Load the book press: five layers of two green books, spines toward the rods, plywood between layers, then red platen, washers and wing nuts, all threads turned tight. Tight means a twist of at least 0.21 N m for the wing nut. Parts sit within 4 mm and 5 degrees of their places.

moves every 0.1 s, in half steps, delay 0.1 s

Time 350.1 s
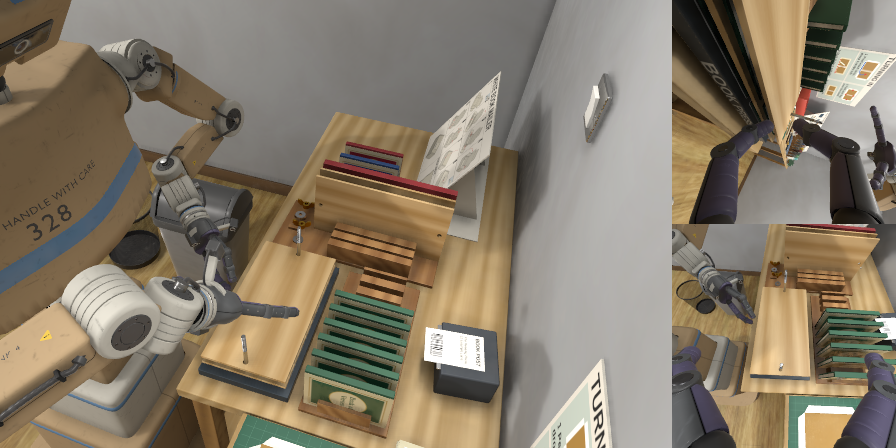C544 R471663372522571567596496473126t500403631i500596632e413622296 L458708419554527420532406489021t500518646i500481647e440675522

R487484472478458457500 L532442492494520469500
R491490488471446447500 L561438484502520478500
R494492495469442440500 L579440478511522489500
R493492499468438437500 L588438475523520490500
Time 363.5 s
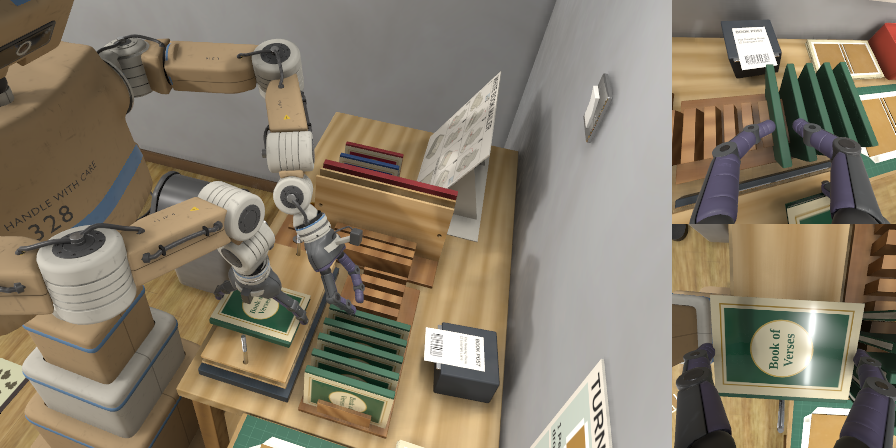C544 R478701394504598521596502472126t500415640i500585639e434619347 L522691394551576459457480412020t500519646i500482647e480618474

R496546499
R496526499
hold
R497498498
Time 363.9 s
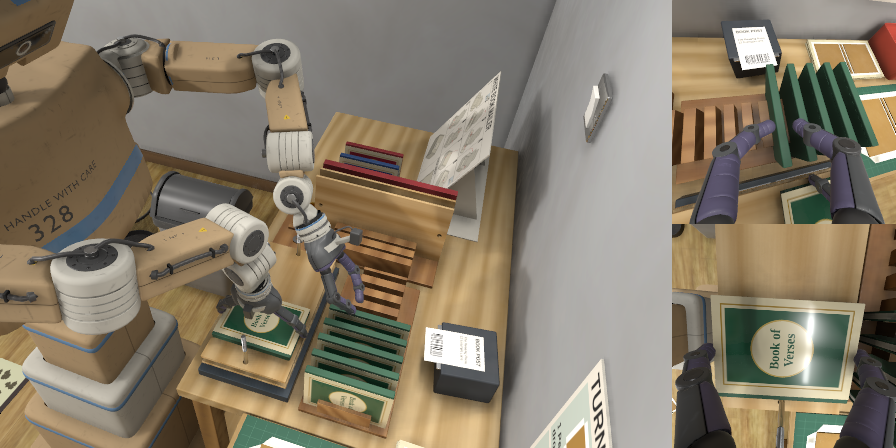C544 R478710394503598521596503472126t500416640i500586639e435626348 L522691394551576459457480412020t500519646i500482647e480618474

hold
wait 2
R496498499 L500502497
R496502499 L505508497
R497506498 L512516494
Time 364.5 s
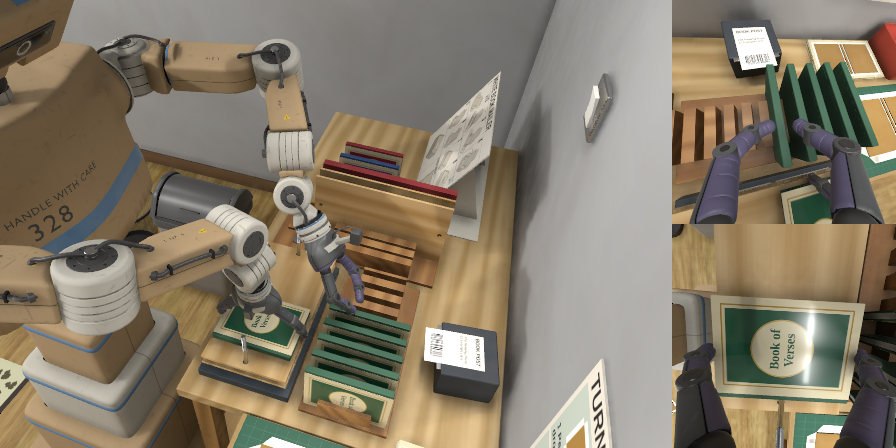C544 R478710394504598521596502472126t500416640i500586639e435626348 L522691394551576459457480412020t500519646i500482647e480618474

R497508498 L519524492501500498500
R494506498 L522528492
R494504498t500511505i500484507 L519526492t500495500i500505500
Rt500504502i500495503 L514518496500500500500
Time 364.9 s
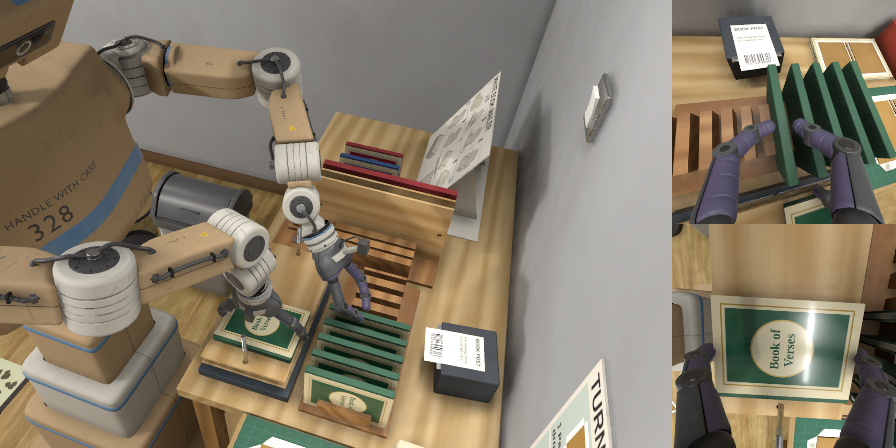C544 R478712394504598521596502472126t500416640i500586639e435628348 L526696393551576459457481412020t500519646i500482647e480622472

Rt500499499i500501499 L508512496t500495500i500505500
Rt500497498i500503498 Lt500495500i500505500
Rt500495496i500505497 Lt500495498i500508497
Rt500491493i500507495 Lt500484492i500524488
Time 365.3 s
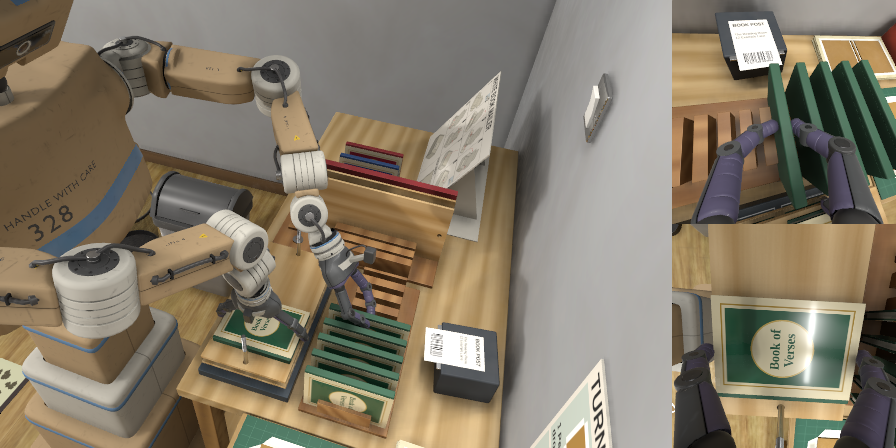C544 R478713394504598521596502472126t500414639i500588638e435628348 L529700392551576459457481412011t500514646i500486647e480624470

Ri500505496 Lt500474485i500537476
Rt500495497i500503498 Lt500471482i500540472
Li500540473
Lt500472483
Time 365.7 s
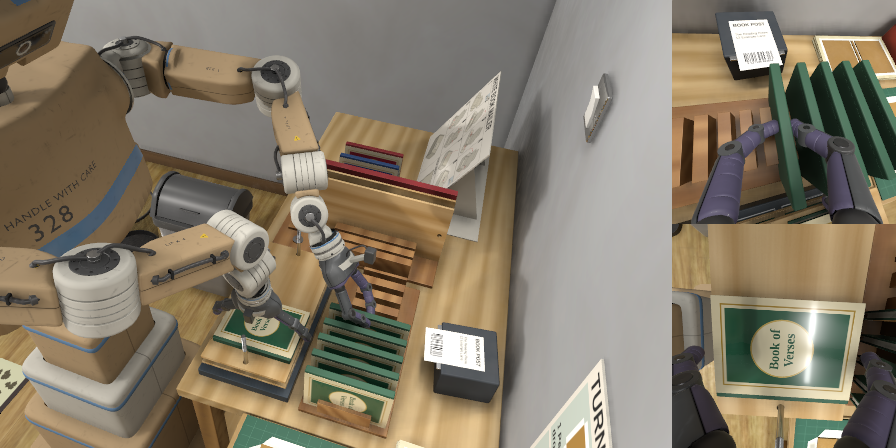C544 R478713394504598521596502472126t500405632i500594634e435628348 L529700392551576459457481412007t500512645i500488646e480624470

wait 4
L496494499
hold
hold
hold
R497488498 L497482500
R495476496 L497466500
R494456495 L494442501497500500500
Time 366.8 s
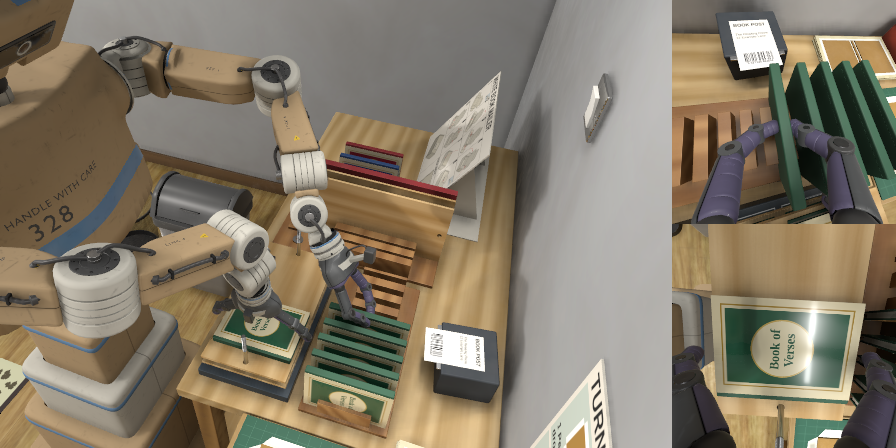C544 R478712394504598521596502472126t500405633i500594634e435627348 L529699392551576460457481412007t500512645i500488646e480624470

R492440494t500498498i500502499 L490424503496500502500
R495420493 L485406509489500504500
R494408495i500502499 L479402517483500505500
R494398498e494436498 L470406525475500509500
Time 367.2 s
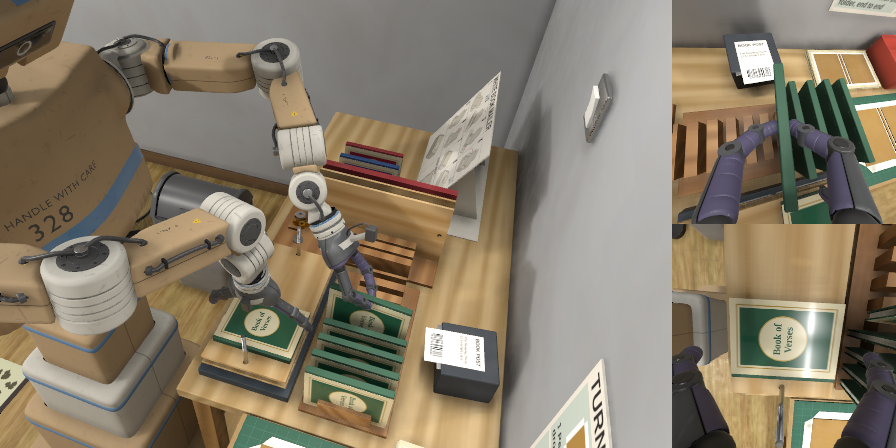C544 R478701393504598521596502472126t500404631i500596633e434621345 L527685393550575457458477412006t500511644i500488646e480616475

R494398498504500498500e489430491 L464416533469500511500t500474485i500541472
R493406492517500495500e486448453 L455442541459500513500
R491414483530500491500 L444470548450502514500
R488428473546500487500 L438496550445502518500
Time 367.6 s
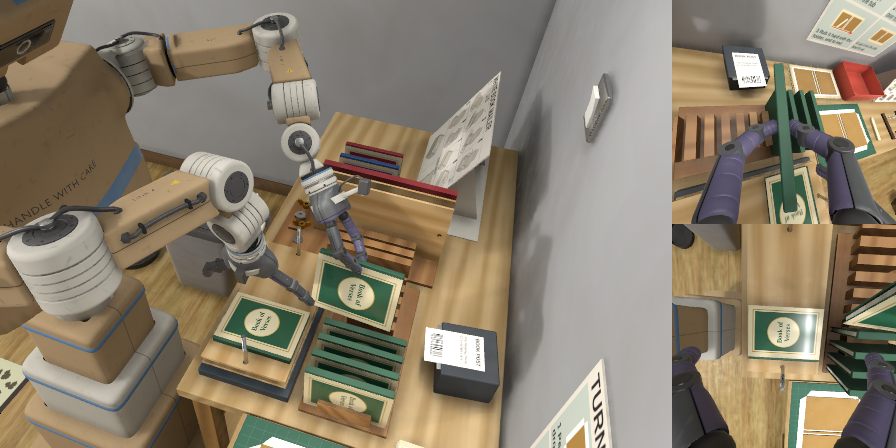C544 R478680393506597525596501472126t500403631i500597632e432608340 L520668399546567441460456419006t500511644i500488646e479612494

R488440467555500485500 L434510555440502519500
R488446467560502481500 L431518558436500520500
R488450473560502481500 L429518561436500520500
R495462491552502482500 L430516560436500520500
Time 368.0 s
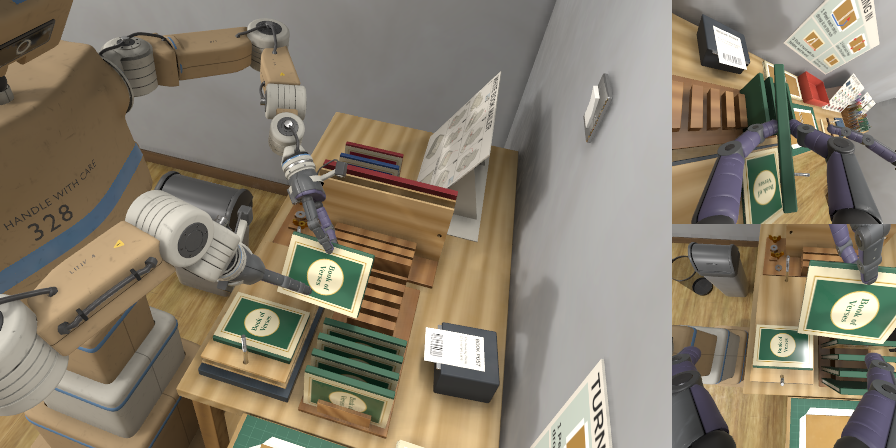C544 R476667388517581557596500472126t500403631i500597632e424615312 L507669409538543418468424444006t500511644i500488646e469629521

R504480514541500487500 L433516559435500518500
R512500540526500493500 L436518559435500518500
R515512555515500497500 L441518555442500515500
R513512548 L455514541456500511500e480540502
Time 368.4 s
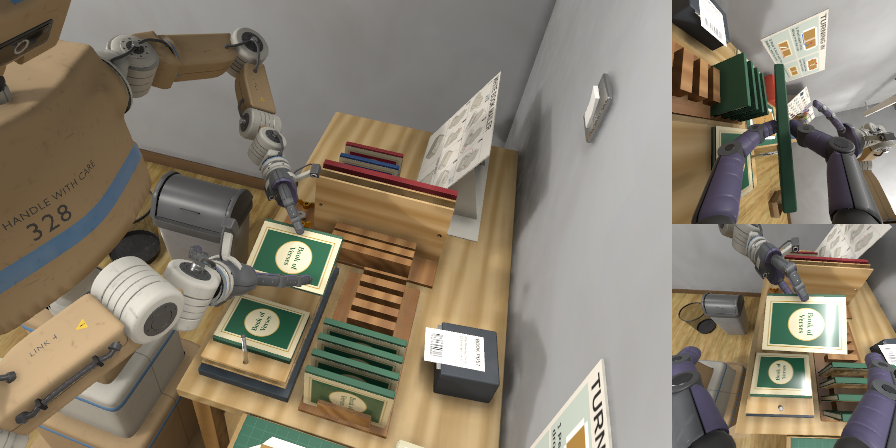C544 R477661391524560577596499471126t500403631i500597632e418627303 L494672421535510407480404483006t500511644i500488646e454641535

R508508529 L467510525471500508500
R501504511 L480504510483500505500
R498500503
hold
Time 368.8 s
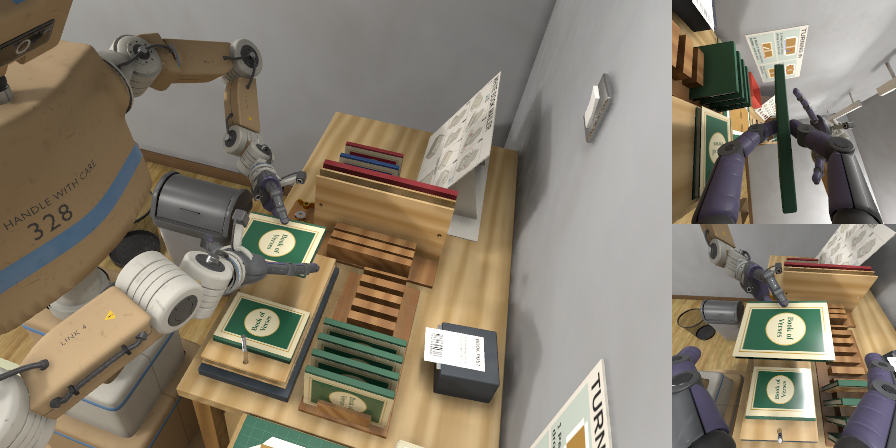C544 R479664398524558578596500471126t500403631i500597632e421630307 L487674427535491407486401505006t500511644i500488646e451647536

L497498500498500499500
L497496500
hold
hold
